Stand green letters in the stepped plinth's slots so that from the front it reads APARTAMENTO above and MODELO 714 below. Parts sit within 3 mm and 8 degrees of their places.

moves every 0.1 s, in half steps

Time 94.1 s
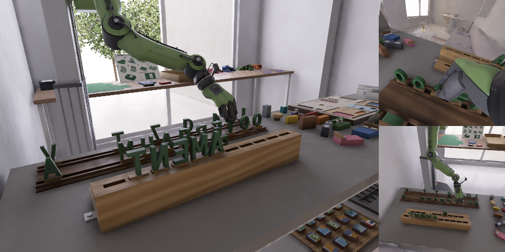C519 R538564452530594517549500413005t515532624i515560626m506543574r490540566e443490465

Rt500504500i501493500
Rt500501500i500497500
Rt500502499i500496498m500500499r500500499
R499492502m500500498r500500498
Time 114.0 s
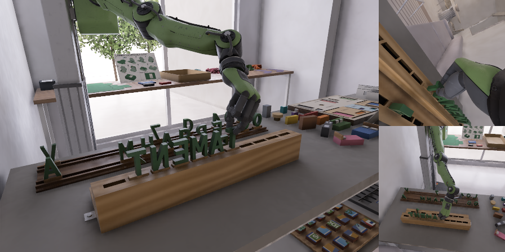C519 R528549384463590476552499414001t515536624i516560625m506544572r490540563e473483455

Rt500501500i500499500
Rt500499500i500501500
Rt500498500i500503500
Rt500496500i499504500
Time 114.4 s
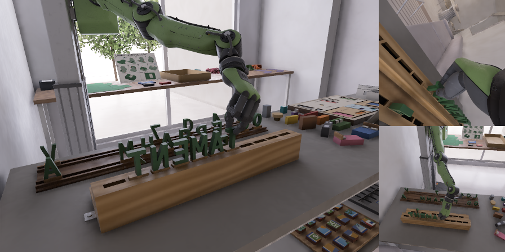C519 R528549384463590476552499414003t515534624i516561625m506544572r490540563e473483455

Rt500493500i499507500
Rt500493500m500500502r500500502
hold
Rr500500502
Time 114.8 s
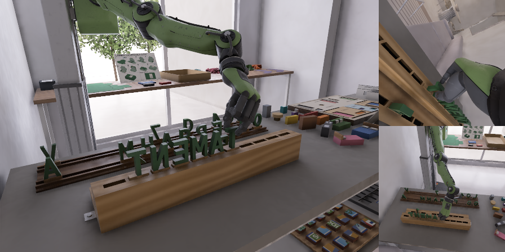C519 R528549384463590476552499414014t515527624i515567625m506544573r490540565e473483455

Rm500500501
Rr500500501
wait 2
R500496500
R500486500e500488500
R499474502e500474500
